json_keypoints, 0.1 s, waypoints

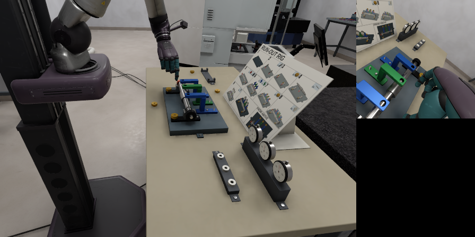R 414 70 1016, 12 3 -99, 8 -100 -2, 41, tips 15 8 124, 15 85 125, 6 43 75, -10 40 66, -21 39 60. Base. Camera 241 -740 1331, 20 81 -55, 98 -22 4
{"arm": {"points": [399.6, 67.1, 1134.7, 411.3, 100.7, 1016.1, 416.5, 40.0, 1015.1], "thumb": [15.0, 8.3, 124.4], "index": [14.8, 85.0, 125.2], "middle": [6.0, 43.4, 74.6], "ring": [-9.5, 40.3, 66.1], "little": [-21.5, 39.3, 60.0]}, "base": [0.0, 0.0, 0.000]}

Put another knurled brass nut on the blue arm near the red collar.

{"arm": {"points": [347.6, 77.3, 1071.4, 344.1, 98.0, 951.4, 358.2, 59.2, 951.4], "thumb": [15.0, 21.5, 123.9], "index": [15.2, 71.0, 124.7], "middle": [6.0, 43.3, 74.5], "little": [-21.4, 39.3, 60.0]}, "base": [-0.1, 0.4, 0.000]}
